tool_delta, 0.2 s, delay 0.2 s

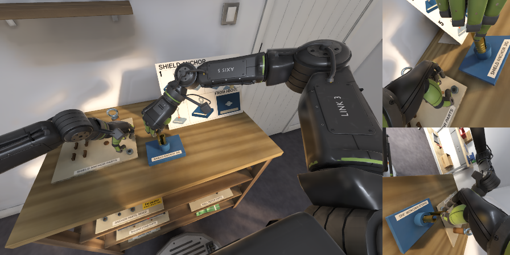R -123 366 336, -29 94 19, -65 -5 -76, 0, tips 16 40 124, 16 55 125, 7 44 67, -10 41 60, -22 40 55. L -250 438 344, 1 100 0, -23 0 -97, 20, tips 17 -23 106, 17 -71 107, 6 -44 74, -10 -40 66, -21 -39 60. Base. Camera 499, 0 71 70, 100 0 0

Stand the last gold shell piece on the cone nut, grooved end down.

R500501500t501505499i501495498m500500500r500500501l500500500 L500500500500500500505t501505508i500492510m499499511r500500499l500500500 B500500500
